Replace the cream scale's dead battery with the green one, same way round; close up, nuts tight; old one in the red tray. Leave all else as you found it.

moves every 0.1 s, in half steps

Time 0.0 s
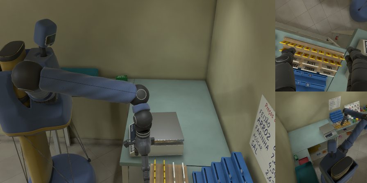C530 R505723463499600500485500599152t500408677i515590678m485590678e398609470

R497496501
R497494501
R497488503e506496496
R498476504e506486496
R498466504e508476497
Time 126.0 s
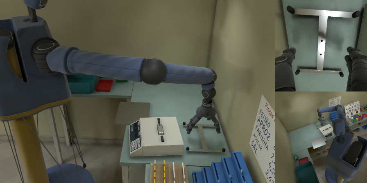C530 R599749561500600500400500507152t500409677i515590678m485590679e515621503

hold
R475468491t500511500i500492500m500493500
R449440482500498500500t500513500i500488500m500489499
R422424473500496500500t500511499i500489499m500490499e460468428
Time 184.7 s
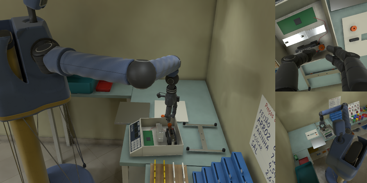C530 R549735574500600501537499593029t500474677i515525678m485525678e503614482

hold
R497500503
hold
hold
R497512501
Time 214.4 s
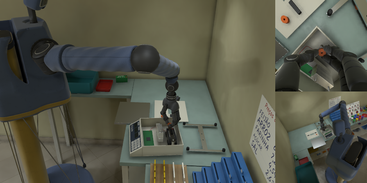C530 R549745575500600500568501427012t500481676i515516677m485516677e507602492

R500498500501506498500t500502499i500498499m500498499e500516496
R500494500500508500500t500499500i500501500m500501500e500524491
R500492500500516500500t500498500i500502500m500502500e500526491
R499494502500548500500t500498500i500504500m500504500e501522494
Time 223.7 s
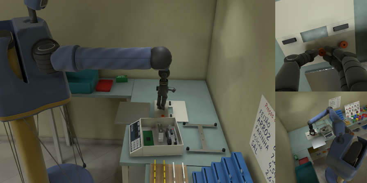C530 R544756637500600500463500407013t500481676i515517678m485516677e526623541

R497520501501502498500
R497508501
hold
hold
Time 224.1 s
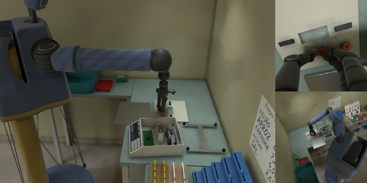C530 R544759637501600500462500407013t500481676i515517678m485516677e526625541

hold
hold
Rt500505498i500496498m500497499
Rt500501500i500499500m500499500
Rt500498500i500501500m500501500
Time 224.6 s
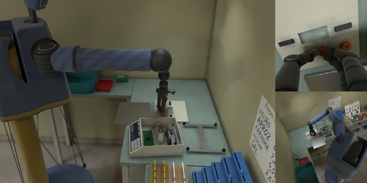C530 R545759637501600500462500407014t500480676i515518678m485517678e526625541

Rt500497500i500503500m500503500
Rt500497500i500504500m500504500
Ri500503500
Ri500502500m500503500
Rt500499500i500502500
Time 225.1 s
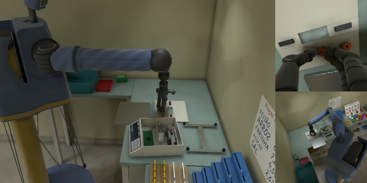C530 R545759637501600500462500407022t500477676i515521678m485521678e526625541

R497496501t500499500
Rt500499500m500501500
R497484501500502500500
R497464501500504500500
R498438490500510500500
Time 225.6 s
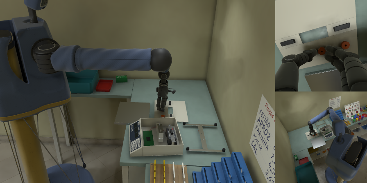C530 R545756637500600500461500408024t500476676i515523678m485522678e526623540

R499420471500518500500
R501414442500526500500
R502420416499532502500e477462413
R503428399499538502500
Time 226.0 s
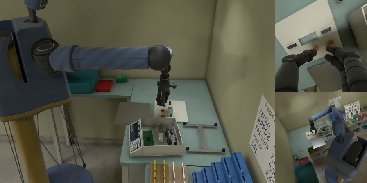C530 R545739626501600501446501416024t500476676i515523678m485522678e522615526

R503432392499540502500
R505442389499542502500
R506454382499544502500e455494393
R503470379499546502500e451498398
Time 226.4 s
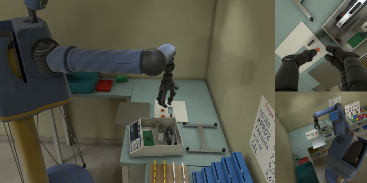C530 R547727602500600501422501437024t500476676i515523678m485522678e514612503

R504484377497548501500
R504494375497548501500
R506496381498546499500
R504500391500544500500e447506422
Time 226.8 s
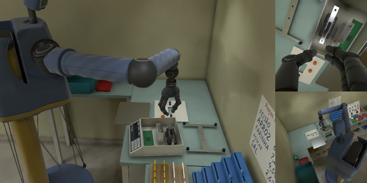C530 R549726576500600501406500467024t500476676i515523678m485522678e502614481

R502506400500540500500e451492437
R501520422498532499500
R500538450497524501500
R501548472497516501500
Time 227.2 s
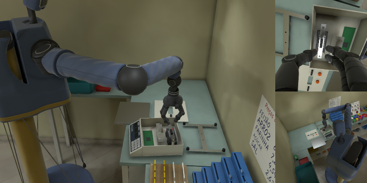C530 R550730559500600501400500491024t500476676i515523678m485522678e495615471

R500544489498508499500
R496530498
hold
hold
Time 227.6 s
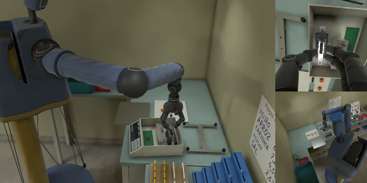C530 R550738557500600500400500495024t500476676i515523678m485522678e495618471

R497496501
hold
R499506502t500501500
R499518502t500505498i500496499m500496499
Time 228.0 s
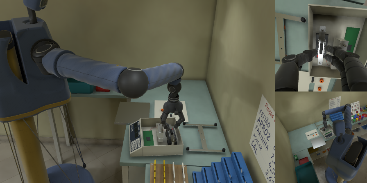C530 R550738557500600500400500495024t500476676i515523678m485522678e495618471

R499528502t500501500i500499500m500499500
R499530502t500505499i500496499m500496499
R497524501t500500501i500498501m500499501e505506504
R497518501t500502500i500498500m500498500e505504504
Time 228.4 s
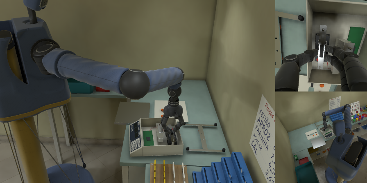C530 R551745557500600500400500495017t500480676i515520677m485519677e496620472

R497508503t500499501i500500501m500500501e502504501
Re500504500
hold
hold
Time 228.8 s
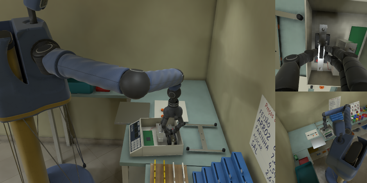C530 R551746558500600500400500495017t500479677i515519678m485519678e497620473

R497498501
R497498501t500505500i500494500m500495500
hold
Rt500505500i500494500m500494500
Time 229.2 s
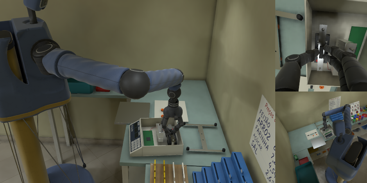C530 R551746557500600500400500495010t500483677i515516679m485516678e497620473

Rt500505500i500499500m500494500
Rt500503499i500497499m500497499
Rt500508496i500493497m500494497
Rt500512494i500489495m500490495
Rt500513494i500489495m500489495
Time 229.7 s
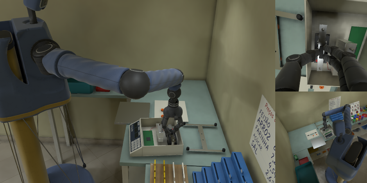C530 R550746557500600500400500495007t500485676i515515678m485515678e497620473

R499494502i500488496
R499488502
R497480501
R497474501m500489496
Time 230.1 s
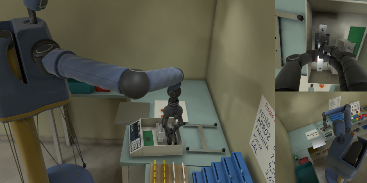C530 R550744557500600500400500495007t500485676i515515678m485515678e496620472

R497466501
R499454502
R501442512500502500500
R508428532e510474513
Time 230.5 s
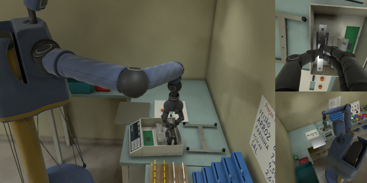C530 R551734559500600500400500496007t500485676i515514678m485514678e495618471

R516436564500502500500e533468545
R526462596500504500500e554470576
R533488615499506502500
R535496620
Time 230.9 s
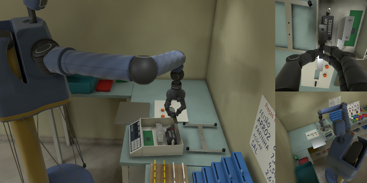C530 R557728579499600500400499499007t500485676i515514678m485514678e505611486

R535496620501504498500
R531494618501506498500
R531496618501506498500e550496611
R531502618501504498500e545498616
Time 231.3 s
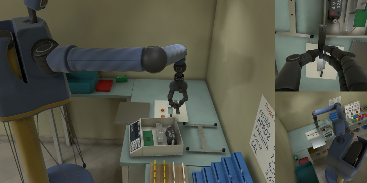C530 R564728604500600500400500502007t500485676i515514678m485514678e516610509

R533518615501504498500
R531536608501504498500
R524556589
R519568572501502498500
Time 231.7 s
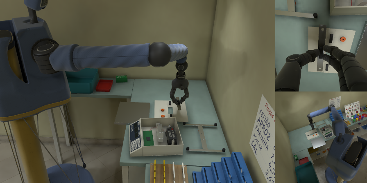C530 R570738626499600500400499504007t500485676i515514678m485514678e524614533

R513572549
R508570532501502498500e511546544
R504560517e507538529
R500550509e504536515
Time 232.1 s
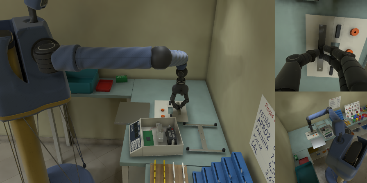C530 R572752633499600500400499505007t500485676i515514678m485514678e526622544

R497542501e503530508
R498528499
R498514499
hold
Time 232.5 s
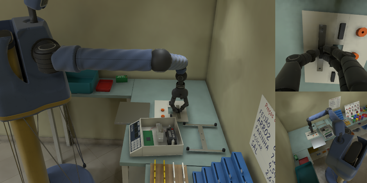C530 R572759633500600500400500505007t500485676i515514678m485514678e526626545

hold
hold
R497496501
Rt500509496i500491496m500492497
Rt500503499i500497499m500497499
